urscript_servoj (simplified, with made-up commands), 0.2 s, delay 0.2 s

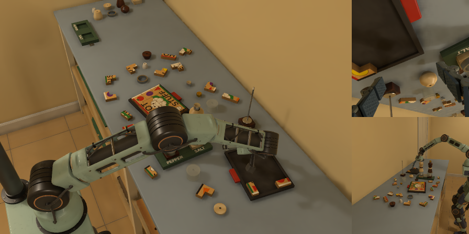R joints 16 58 8 66 37 61 75, 691 44 83, 15 61 -78, -96 28 4, 93. Torso joints 387. Base. Camera 99 -644 1135, 30 63 -72, 90 -43 0
servoj([0.2778, 1.0094, 0.1404, 1.1532, 0.6534, 1.0623, 1.3132])
rq_move(83)
set_torso([0.387])
set_base([0.000, 0.000, 0.0000])

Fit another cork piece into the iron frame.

servoj([0.0640, 0.9757, 0.0958, 1.1641, 0.6536, 0.9236, 1.5692])
